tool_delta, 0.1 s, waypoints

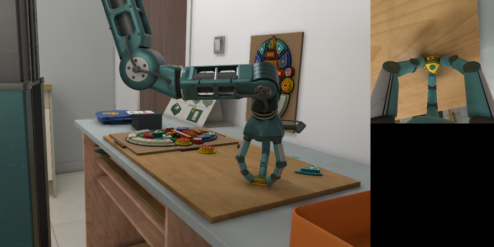R 193 267 773, 0 100 0, -39 0 -92, 35, tips 0 -26 152, 23 13 152, -22 13 152. Base. Camera 302, 1 18 98, 100 -3 0

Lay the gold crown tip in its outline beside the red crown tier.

R496491470501501487485t500504499i495497498m505497498 B500500500
